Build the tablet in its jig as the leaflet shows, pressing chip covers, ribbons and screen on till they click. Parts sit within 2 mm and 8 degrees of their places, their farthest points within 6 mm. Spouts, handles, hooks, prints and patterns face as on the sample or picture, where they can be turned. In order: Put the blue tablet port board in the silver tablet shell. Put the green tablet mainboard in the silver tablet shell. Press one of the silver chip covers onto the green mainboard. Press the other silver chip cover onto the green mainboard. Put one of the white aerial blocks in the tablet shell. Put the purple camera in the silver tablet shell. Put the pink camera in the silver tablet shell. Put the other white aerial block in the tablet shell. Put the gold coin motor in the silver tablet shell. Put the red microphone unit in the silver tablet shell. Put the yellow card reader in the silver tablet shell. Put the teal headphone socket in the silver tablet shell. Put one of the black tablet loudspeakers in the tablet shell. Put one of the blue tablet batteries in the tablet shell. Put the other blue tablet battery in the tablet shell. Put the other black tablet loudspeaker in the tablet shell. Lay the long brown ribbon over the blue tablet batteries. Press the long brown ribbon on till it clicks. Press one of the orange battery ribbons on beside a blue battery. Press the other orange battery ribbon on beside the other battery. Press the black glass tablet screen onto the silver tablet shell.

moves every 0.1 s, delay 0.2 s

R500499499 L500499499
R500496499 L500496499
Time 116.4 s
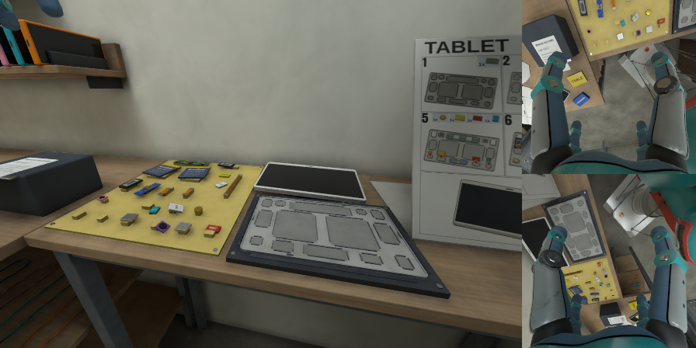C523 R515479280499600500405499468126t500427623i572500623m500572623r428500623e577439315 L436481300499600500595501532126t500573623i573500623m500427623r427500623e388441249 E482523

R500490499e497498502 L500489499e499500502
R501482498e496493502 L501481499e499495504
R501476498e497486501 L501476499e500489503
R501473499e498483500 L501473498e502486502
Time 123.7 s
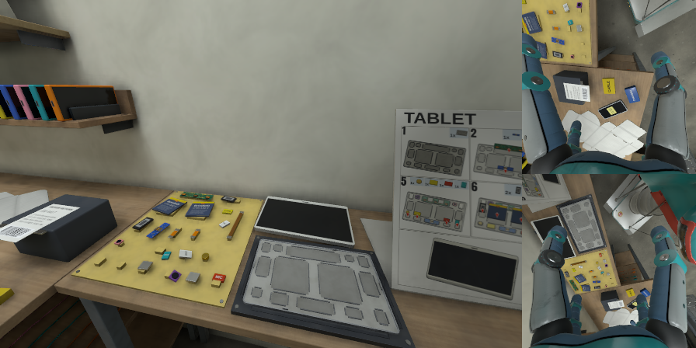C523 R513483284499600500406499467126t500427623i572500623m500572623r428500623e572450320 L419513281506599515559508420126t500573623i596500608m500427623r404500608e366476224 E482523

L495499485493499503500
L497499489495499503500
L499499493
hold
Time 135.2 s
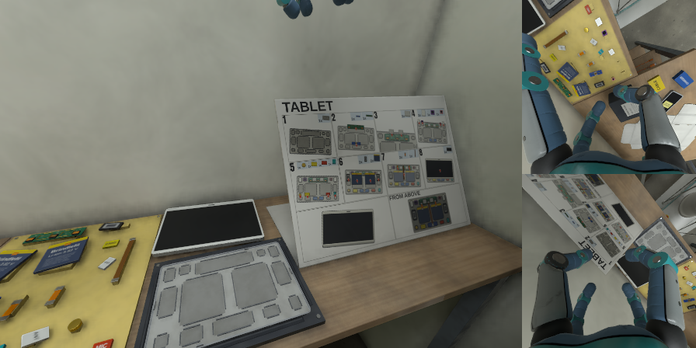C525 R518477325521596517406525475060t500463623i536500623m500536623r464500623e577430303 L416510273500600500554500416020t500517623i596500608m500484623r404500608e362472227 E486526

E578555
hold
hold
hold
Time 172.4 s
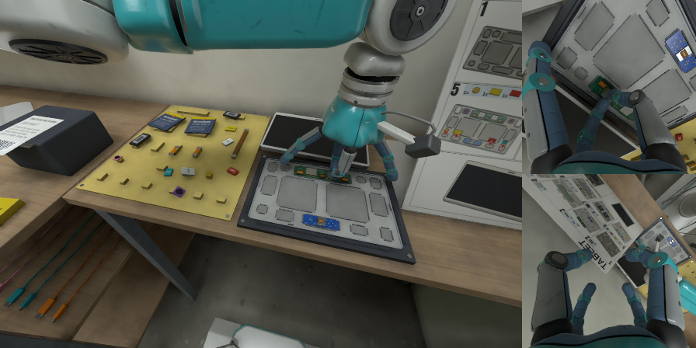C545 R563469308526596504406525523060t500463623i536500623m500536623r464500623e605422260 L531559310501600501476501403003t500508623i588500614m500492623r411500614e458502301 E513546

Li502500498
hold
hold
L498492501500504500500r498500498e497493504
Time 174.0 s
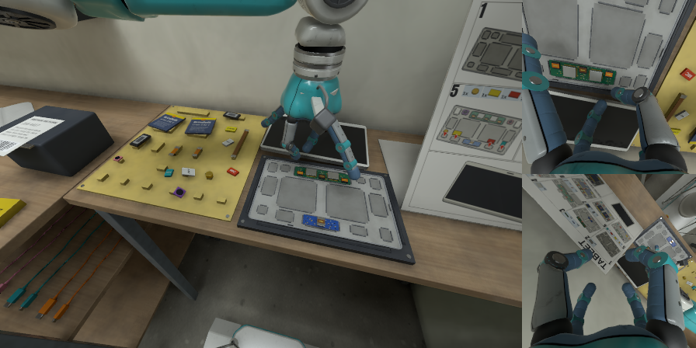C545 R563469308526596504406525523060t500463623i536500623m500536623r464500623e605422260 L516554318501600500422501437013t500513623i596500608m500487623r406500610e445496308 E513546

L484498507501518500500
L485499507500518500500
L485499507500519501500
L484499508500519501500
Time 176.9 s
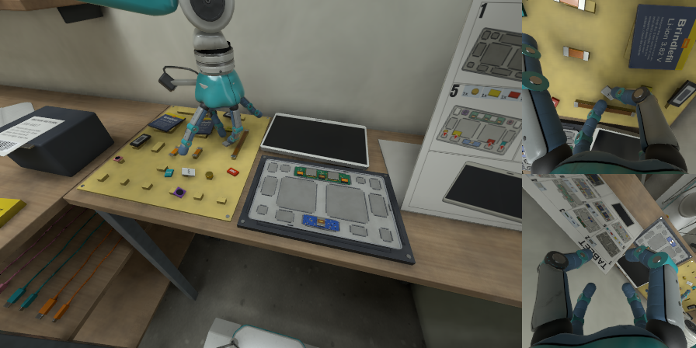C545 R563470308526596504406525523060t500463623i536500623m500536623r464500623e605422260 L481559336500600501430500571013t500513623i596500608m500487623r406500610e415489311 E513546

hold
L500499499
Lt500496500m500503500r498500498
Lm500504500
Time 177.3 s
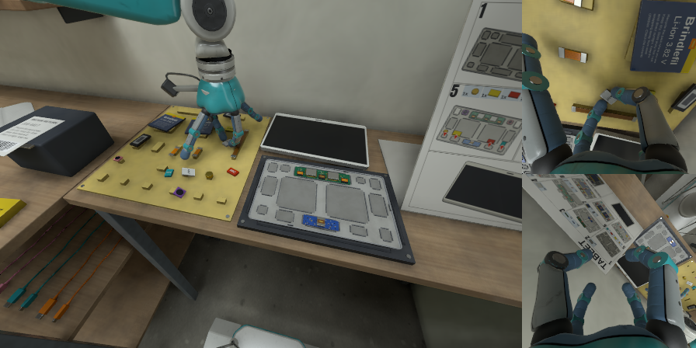C545 R563470308526596504406525523060t500463623i536500623m500536623r464500623e605422260 L481562336500600501430500571013t500513623i596500608m500487623r406500610e416490310 E513546

Lt500495500m500504500
Lt500499500m500501500
Lt500497498i499500501m500505497r499500499
Lt500496497i497500503m500507496r501500501
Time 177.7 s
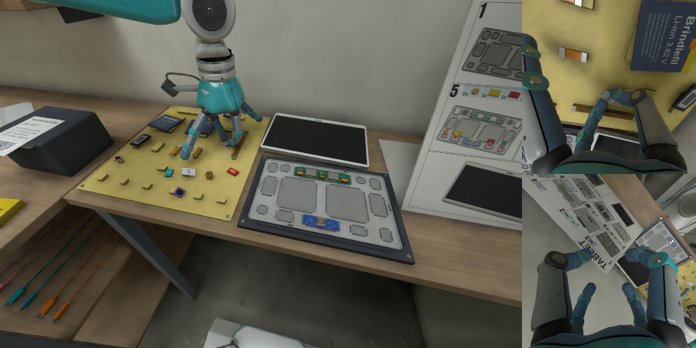C545 R563470308526596504406525523060t500463623i536500623m500536623r464500623e605422260 L481561336500600501430500571008t500510624i596500608m500489623r406500611e416490310 E513546

Lt500495497i495500504r503500502
Li495500504m500505498r503500502
Li495500504r503500502
Li495500504r505500503
Li494500504r506500504
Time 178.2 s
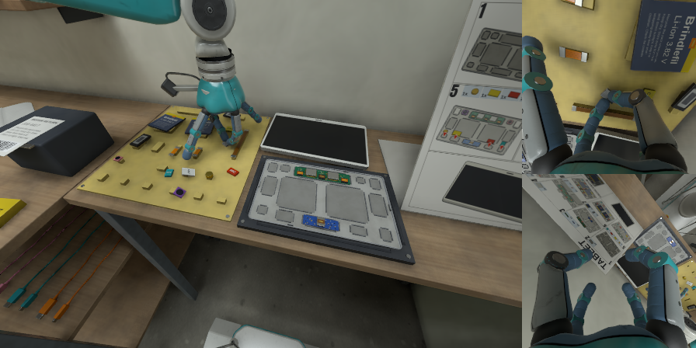C545 R563470308526596504406525523060t500463623i536500623m500536623r464500623e605422260 L481561336500600501430500571002t500507621i592500612m500492621r409500613e416490310 E513546

Li494500504
hold
hold
L500498499
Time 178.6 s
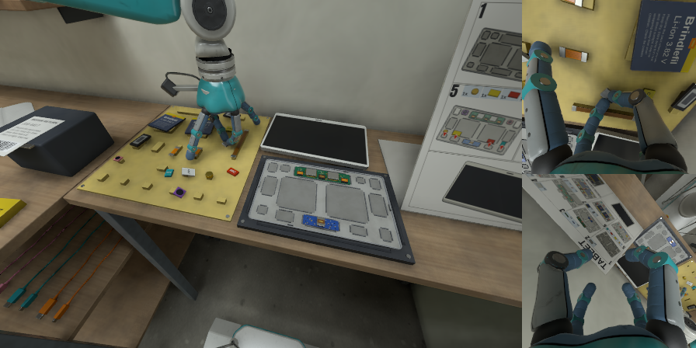C545 R563470308526596504406525523060t500463623i536500623m500536623r464500623e605422260 L481561336500600501430500571002t500507622i586500616m500492622r415500617e416490310 E513546

L500496499t500498500m500503499
L500492500
L500490500i501500499r499500500
L500492499r499500499
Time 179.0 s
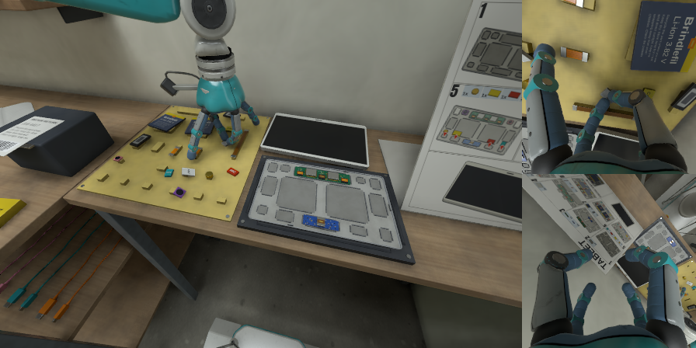C545 R563470308526596504406525523060t500463623i536500623m500536623r464500623e605422260 L481561336500600500430500571002t500507622i584500618m500492622r416500617e415489310 E513546

hold
Li501500499r498500499
Lr499500499
L500498499t500499499i501500500
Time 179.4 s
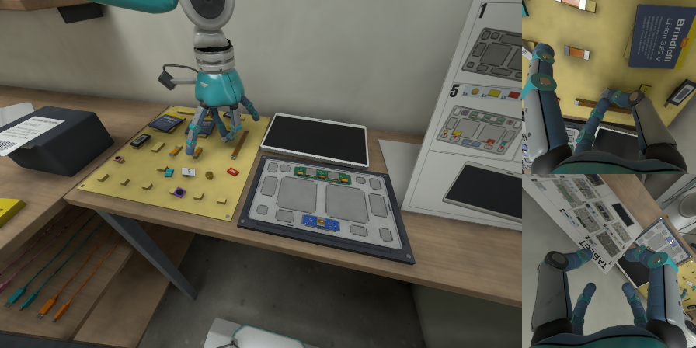C545 R563470308526596504406525523060t500463623i536500623m500536623r464500623e605422260 L481558336500600501430500571002t500507622i585500617m500492622r414500616e415488311 E513546

L502492498500499499500i501500500r499500499
L508486496500498499500r499500500
L521487489500495498500m500502499
L535491483499491496500
L544494479498489495500r498500498e529503503
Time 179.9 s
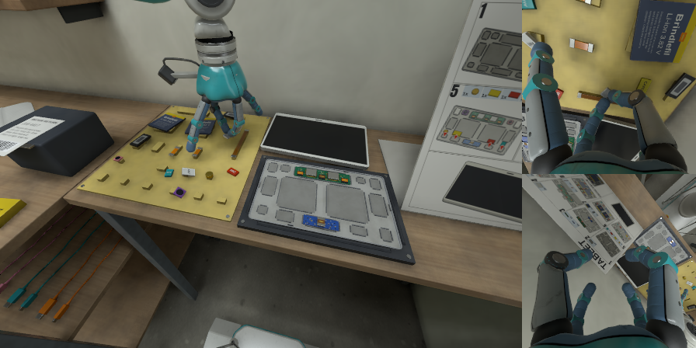C545 R563469308526596504406525523060t500463623i536500623m500536623r464500623e605422260 L484555335501600501428501569002t500508622i586500616m500492622r412500616e415487311 E513546

L547497478498489495500r497500497e533505501
L548499477498489495500
L548499477498489495500
L548499477498488495500
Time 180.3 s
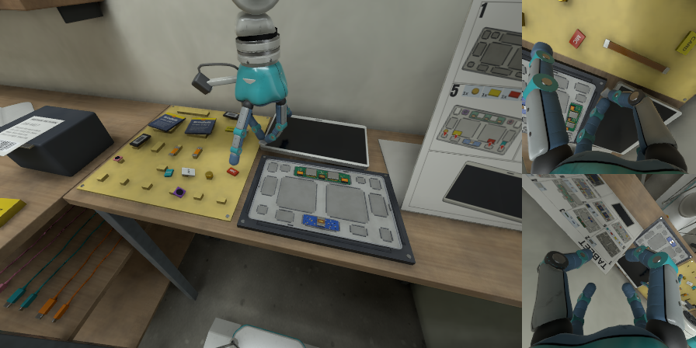C545 R563469308526596504406525523060t500463623i536500623m500536623r464500623e605422260 L503553326509600498418508557002t500508622i586500616m500492622r413500616e427489312 E513546

L548498477498488495500
L548498477497489495500
L548499477497489496500
L545501478497489496500
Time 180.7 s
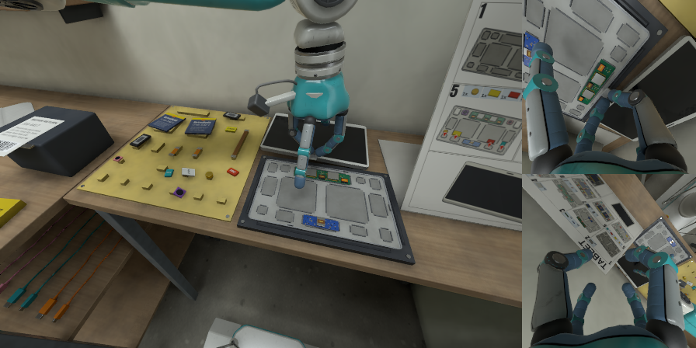C545 R563470308526596504406525523060t500463623i536500623m500536623r464500623e605422260 L525554316516599497410516541002t500508622i586500616m500492622r414500616e443493309 E513546

L541503480497490496500
L529508486498493497500
L517511492499496498500
L506507496
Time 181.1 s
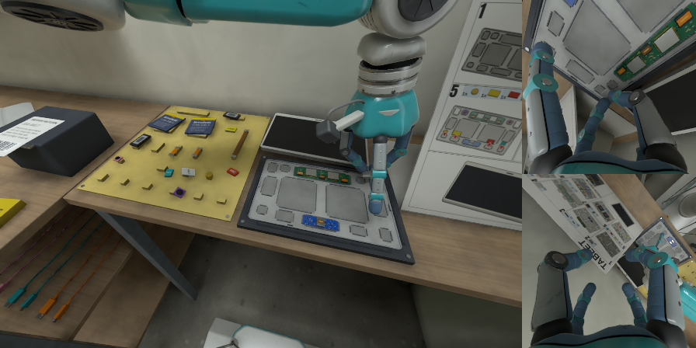C545 R563470308526596504406525523060t500463623i536500623m500536623r464500623e605422260 L544555307522597495406523526002t500508622i586500616m500492622r414500616e459496303 E513546

hold
L500499499500500499500
hold
hold
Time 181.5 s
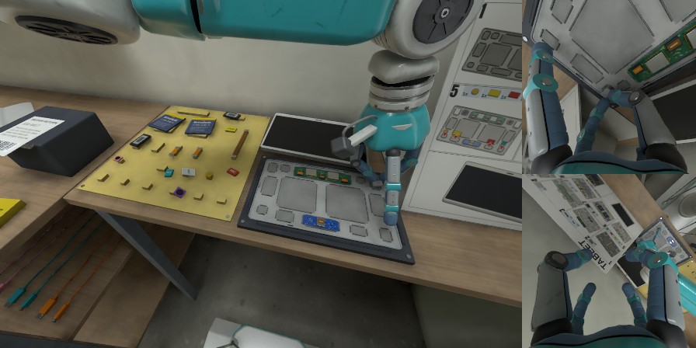C545 R563470308526596504406525523060t500463623i536500623m500536623r464500623e605422260 L547558306524597495406524524002t500508622i586500616m500492622r414500616e463498300 E513546

L499499500
L499501500499500501500
L500502500
L501501499
L500500499
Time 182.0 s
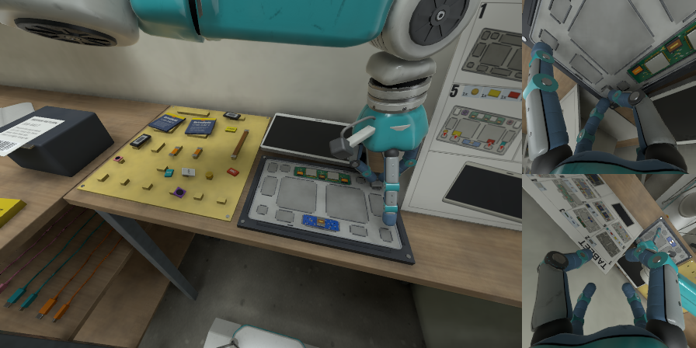C545 R563470308526596504406525523060t500463623i536500623m500536623r464500623e605422260 L547559306524597494406524523002t500508622i586500616m500492622r414500616e463498300 E513546

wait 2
Li501500499r495500496
Lt500501500i505500496m500499500r494500496
Lt500503501i509500493m500497501r495500496
Lt500504501i509500493r491500492
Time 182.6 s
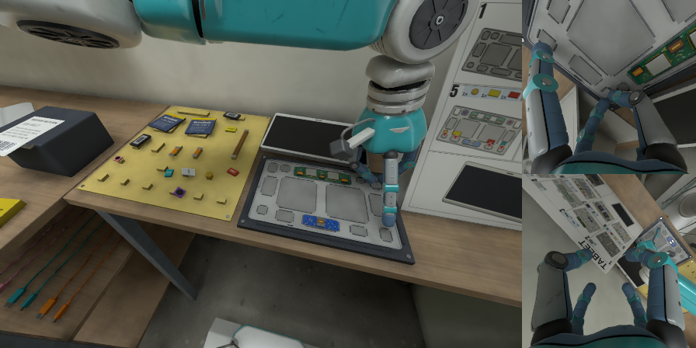C545 R563470308526596504406525523060t500463623i536500623m500536623r464500623e605422260 L547559306523597494406524523002t500508622i586500616m500492622r413500616e463498300 E513546

Lt500503501m500497501r495500496
L500498499r495500496
Lm500498501
Li501500499m500498501r499500499
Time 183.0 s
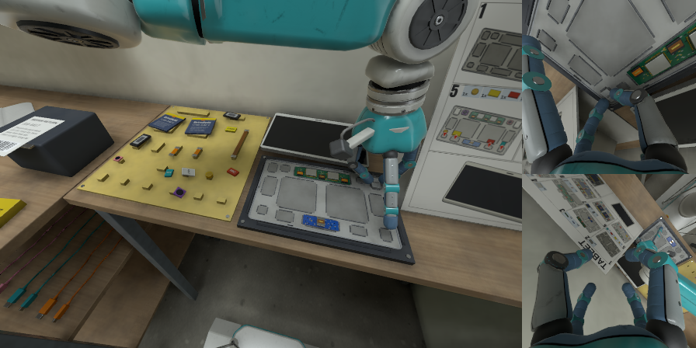C545 R563470308526596504406525523060t500463623i536500623m500536623r464500623e605422260 L547559306523597494406524523007t500511623i595500610m500490623r406500610e463499300 E513546

L499497499
L496491499
L490486500500499501500t500498500m500502500
L476487499500498502500t500496498i499500501m500506497r499500499e478494514
L462491499501497503500t500497500i501500500m500503500
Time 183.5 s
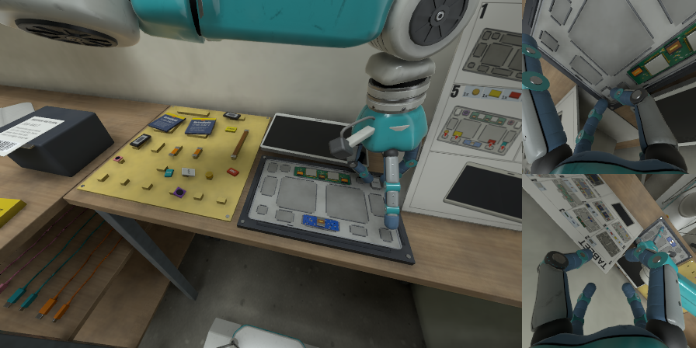C545 R563470308526596504406525523060t500463623i536500623m500536623r464500623e605422260 L546558306523597494406524523010t500511623i596500608m500488623r405500610e462498301 E513546

L454495499501497504500t500496498i499500501m500506497r499500499
L451498498500497505500t500500501i501500500m500500501r498500498
L450499498500497505500
L451499499500496505500r497500497
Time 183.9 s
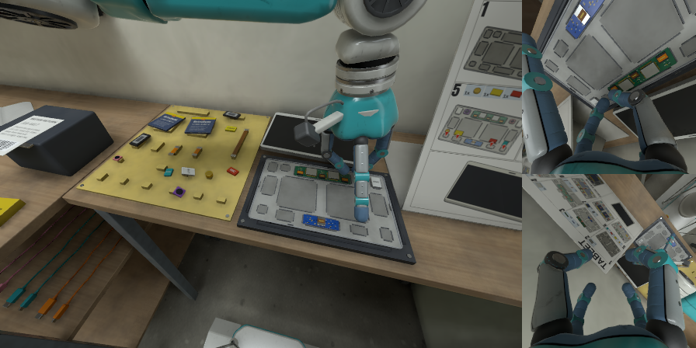C545 R563469308526596504406525523060t500463623i536500623m500536623r464500623e605422260 L532554306520598496404520520002t500508623i597500608m500492622r406500610e449496307 E513546

L452499499501496505500i501500499
L452499499501497505500
L452499499500497504500
L451499499500497504500
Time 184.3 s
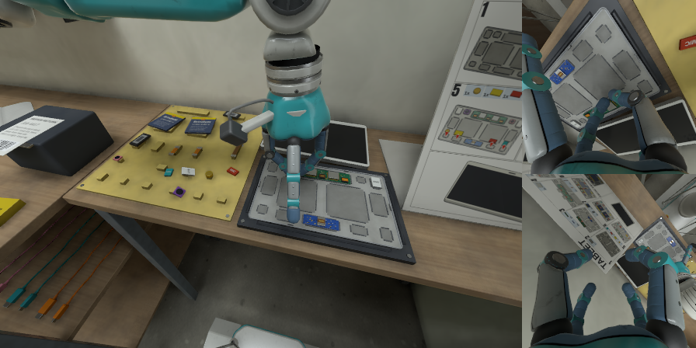C545 R563469308526596504406525523060t500463623i536500623m500536623r464500623e605422260 L510554305513599498402513514003t500508623i596500608m500492623r406500610e431496309 E513546

L451499499501496504500
L452499499501496505500e461489495
L455501498501497505500
L459503499501497504500
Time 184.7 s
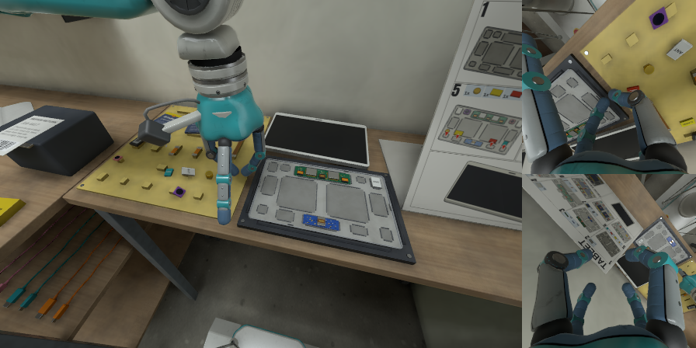C545 R563469308526596504406525523060t500463623i536500623m500536623r464500623e605422260 L488554305507600499401507509003t500508623i597500608m500492623r406500610e412494308 E513546

L471507499
L483509499500499502500
L493506499
hold
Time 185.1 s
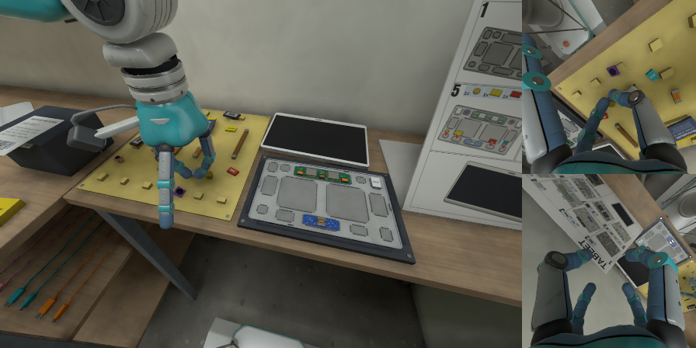C545 R563469308526596504406525523060t500463623i536500623m500536623r464500623e605422260 L471556305502600500400502505003t500508623i596500608m500492623r406500610e398491305 E513546

hold
hold
L500502500
L500506500
L500506499
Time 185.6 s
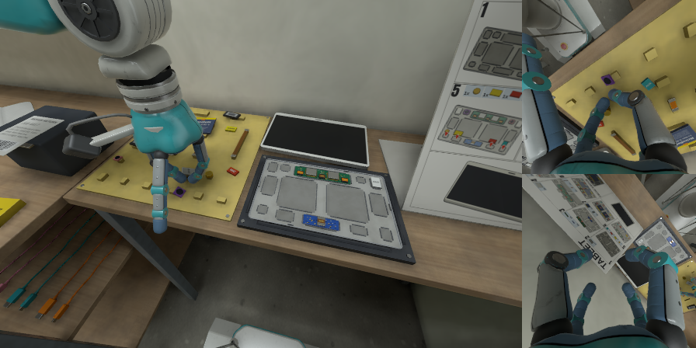C545 R563469308526596504406525523060t500463623i536500623m500536623r464500623e605422260 L469558305500600500400500504003t500508623i596500608m500492623r406500610e397492304 E513546

L500504499
L499501496
L498499492
L497499491
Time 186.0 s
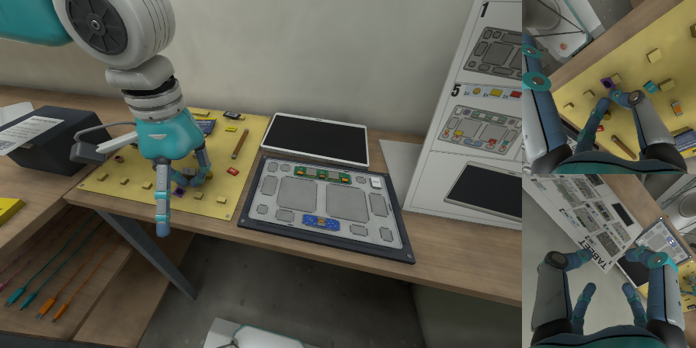C545 R563469308526596504406525523060t500463623i536500623m500536623r464500623e605422260 L469561305500600500400500504003t500508623i596500608m500492623r406500610e398493303 E513546

L497499491
L497499491
L498498492
L499497495
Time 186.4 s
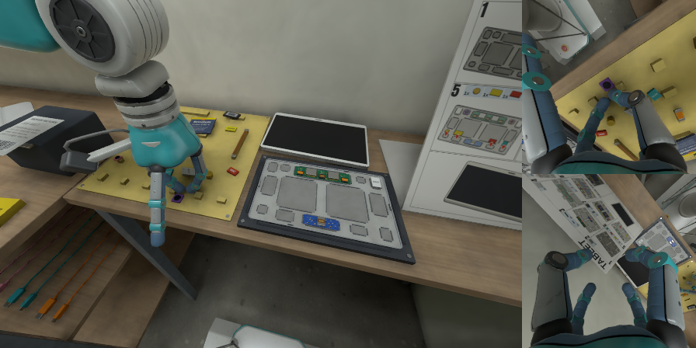C545 R563469308526596504406525523060t500463623i536500623m500536623r464500623e605422260 L468561301500600500400500504003t500508623i596500608m500492623r406500610e397494303 E513546

L499495498t500502500m500497500
L500490499
L500488498t500504500m500496500
L498491495t500505500m500495500
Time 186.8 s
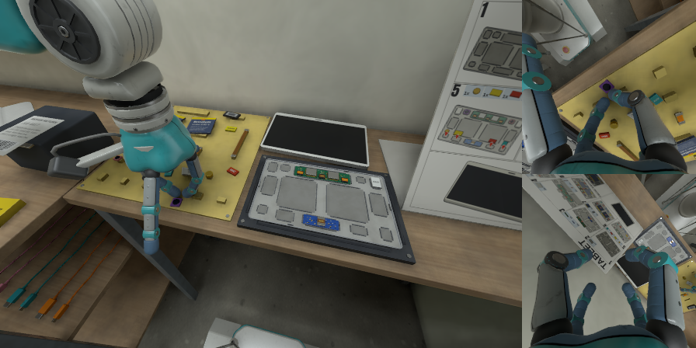C545 R563469308526596504406525523060t500463623i536500623m500536623r464500623e605422260 L467560299500600500400500504004t500509623i596500608m500492623r406500610e396494302 E513546

L497496491t500504500
L498498493
hold
hold
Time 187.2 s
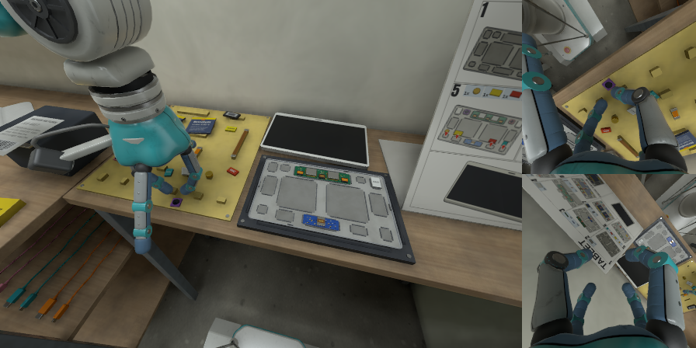C545 R563469308526596504406525523060t500463623i536500623m500536623r464500623e605422260 L467557297500600500400500504013t500514623i596500608m500487623r406500610e395492303 E513546

L498503499500502500500t500499500m500501500r498500498
L496506498500505500500r497500497
L496504498
hold
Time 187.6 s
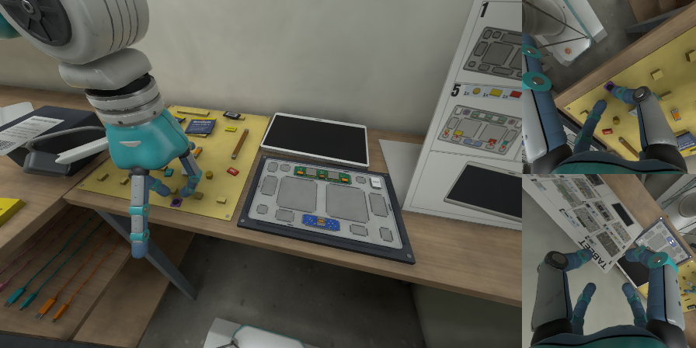C545 R563469308526596504406525523060t500463623i536500623m500536623r464500623e605422260 L466558297500600500400500506015t500514623i596500608m500486623r406500610e395493302 E513546

hold
hold
L500503500
L500507500
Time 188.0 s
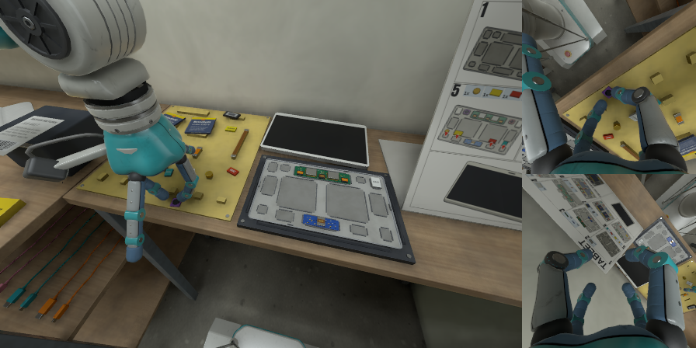C545 R563469308526596504406525523060t500463623i536500623m500536623r464500623e605422260 L465559296500600500400500509013t500513623i596500608m500487623r406500610e394493302 E513546

L500506499
L500503499
hold
hold
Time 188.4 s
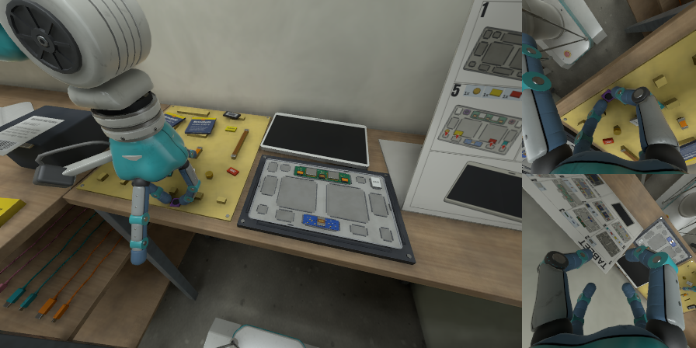C545 R563469308526596504406525523060t500463623i536500623m500536623r464500623e605422260 L465562296500600500400500509013t500513623i596500608m500487623r406500610e394494301 E513546

Lt500495500m500505500r498500498
hold
Lt500495500
Lt500497498m500503498
Lt500496497i496500503m500505497r499500499
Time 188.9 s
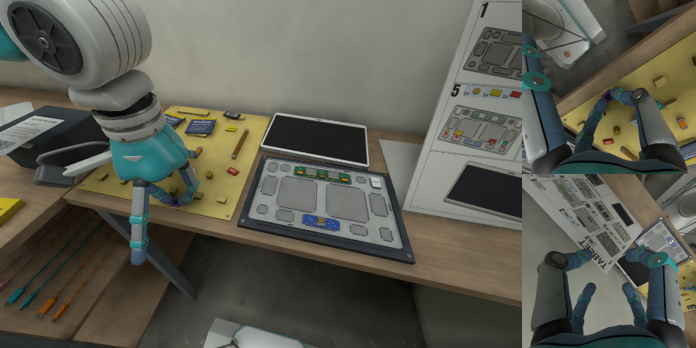C545 R563469308526596505406525523060t500463623i536500623m500536623r464500623e605422260 L465561296500600500400500509010t500512624i596500608m500489624r406500611e394494301 E513546

Li495500504r501500501
Lt500495498i495500504m500505498r502500501
Li496500503r501500501
Li496500503r501500501
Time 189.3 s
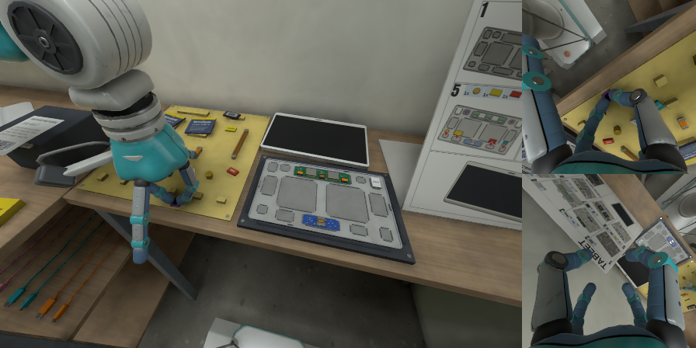C545 R563469308526596504406525523060t500463623i536500623m500536623r464500623e605422260 L465561296500600500400500509003t500508622i594500610m500492622r407500612e394494301 E513546

Li496500503r503500502
Lt500498499r502500501
L500497500i497500502
L500490500r502500501
L506483502500501500500
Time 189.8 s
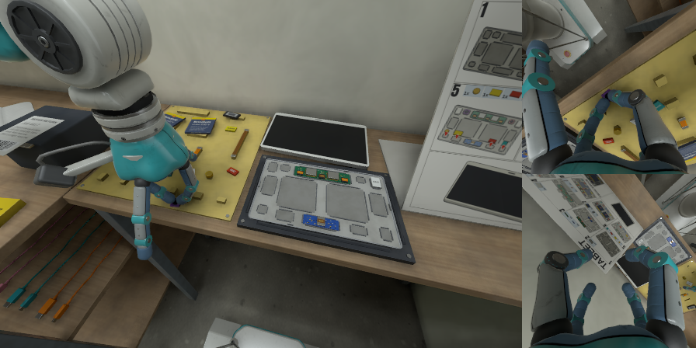C545 R563469308526596504406525523060t500463623i536500623m500536623r464500623e605422260 L465561296500600500400500509003t500508622i588500615m500492622r411500614e394494301 E513546

L516481505500502500500
L528484511501503500500
L538491516500504500500
L543496517500504500500r501500501
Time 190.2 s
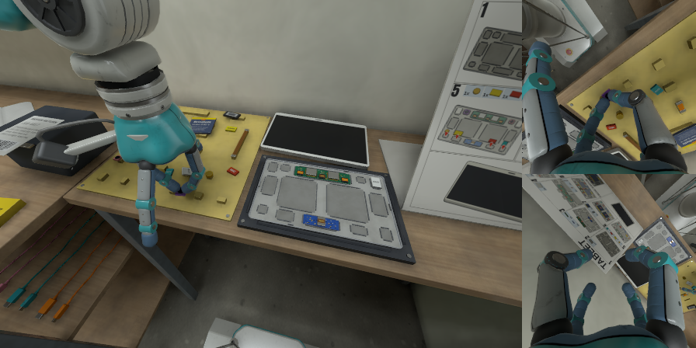C545 R563469308526596505406525523060t500463623i536500623m500536623r464500623e605422260 L470555298500600500401500511003t500508622i587500616m500492622r412500615e397492304 E513546

L544498517500504500500
L544498517500504500500
L544498518501504500500
L542500517501504499500
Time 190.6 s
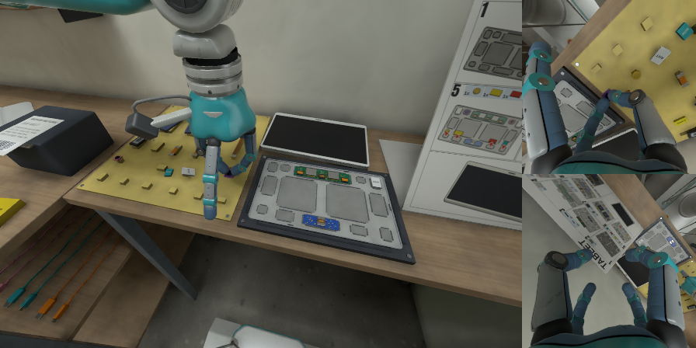C545 R563469308526596505406525523060t500463623i536500623m500536623r464500623e605422260 L489554306500600500401500517003t500508622i587500616m500492622r413500616e415493309 E513546

L540503515500503499500
L531506511500502500500
L518510507501502500500
L507510503
